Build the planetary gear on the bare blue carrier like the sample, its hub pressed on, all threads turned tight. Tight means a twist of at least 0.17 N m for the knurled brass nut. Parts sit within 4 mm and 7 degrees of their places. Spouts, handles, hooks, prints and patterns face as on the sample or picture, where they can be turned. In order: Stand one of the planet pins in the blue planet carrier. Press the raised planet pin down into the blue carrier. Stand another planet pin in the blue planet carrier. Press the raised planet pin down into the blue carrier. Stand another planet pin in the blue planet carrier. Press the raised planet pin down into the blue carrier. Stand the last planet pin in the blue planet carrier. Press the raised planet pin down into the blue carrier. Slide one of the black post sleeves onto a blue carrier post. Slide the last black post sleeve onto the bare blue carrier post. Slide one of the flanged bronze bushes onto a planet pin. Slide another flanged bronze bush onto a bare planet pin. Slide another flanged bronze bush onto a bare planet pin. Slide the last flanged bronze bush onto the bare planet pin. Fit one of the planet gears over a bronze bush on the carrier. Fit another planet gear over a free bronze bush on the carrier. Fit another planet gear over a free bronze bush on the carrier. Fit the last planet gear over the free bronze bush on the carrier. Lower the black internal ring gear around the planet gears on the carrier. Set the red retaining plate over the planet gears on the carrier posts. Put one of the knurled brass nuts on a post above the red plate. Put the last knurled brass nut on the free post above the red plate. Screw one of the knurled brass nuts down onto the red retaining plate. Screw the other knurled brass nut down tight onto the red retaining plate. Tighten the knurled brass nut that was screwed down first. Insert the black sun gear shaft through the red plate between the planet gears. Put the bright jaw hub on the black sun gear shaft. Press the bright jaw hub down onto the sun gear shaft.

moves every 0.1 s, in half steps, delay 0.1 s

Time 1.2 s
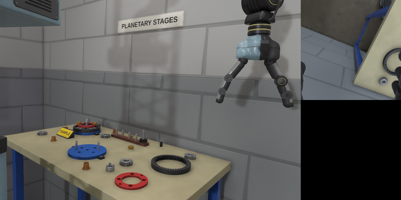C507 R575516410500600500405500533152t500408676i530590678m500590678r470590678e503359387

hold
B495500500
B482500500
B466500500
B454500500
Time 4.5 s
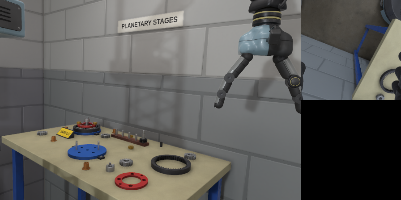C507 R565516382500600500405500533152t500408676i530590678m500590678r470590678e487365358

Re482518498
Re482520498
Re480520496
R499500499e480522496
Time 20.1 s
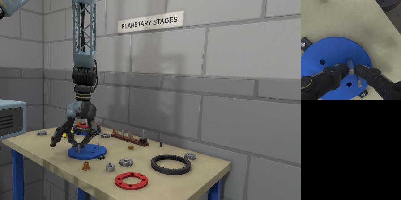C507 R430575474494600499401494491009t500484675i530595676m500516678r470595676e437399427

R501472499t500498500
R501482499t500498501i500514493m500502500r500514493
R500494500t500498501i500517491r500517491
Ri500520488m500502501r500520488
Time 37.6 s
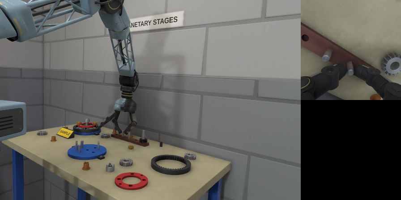C507 R467578540492600501401492512009t500482676i530622660m500514679r470623659e455435452

Rt500501500m500498499
Rt500503499i500501499m500493497r500501499
Rt500506497i500498502m500488494r500497503
Rt500508497i500493505m500486494r500493506
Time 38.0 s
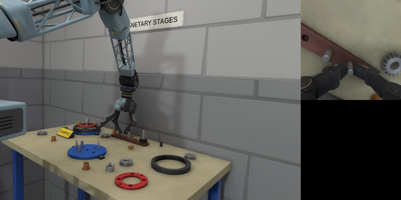C507 R467578540492600501401492512007t500482676i530621661m500513678r470621660e455435452

Ri500492507r500491507
R500496500t500508497i500492506r500491507
R500490500i500496503r500493505
R500486500i500496503r500494504
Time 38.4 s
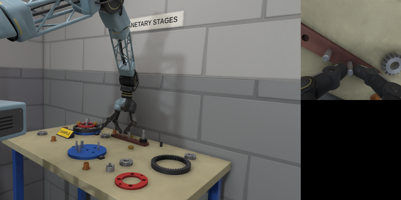C507 R467578540492600501401492512006t500483675i530611668m500512678r470612668e455435451

R500482500
R499472499r500496502
R496462493r500496502
R483454464r500496502
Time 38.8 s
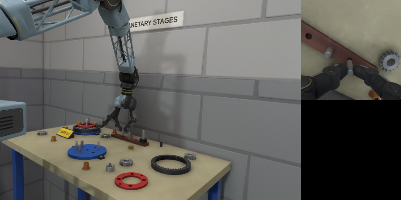C507 R467572540492600501401492512006t500483675i530608670m500512678r470605671e454431449

R467456432r500495503
R454470409500500497500r500495503
R449488400
R448504399
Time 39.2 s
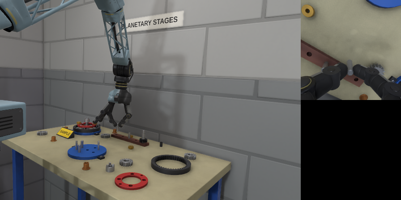C507 R459566523494600502401494513006t500483675i530608670m500512678r470600675e449416439

R450510399
R451516399500500500500
R450520402
R456526410
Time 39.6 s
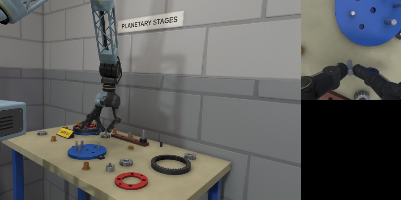C507 R448569502494600503401494512006t500483675i530608670m500512678r470599675e444406431

R464528425
R474526451
R487520474499500499500
R496512490
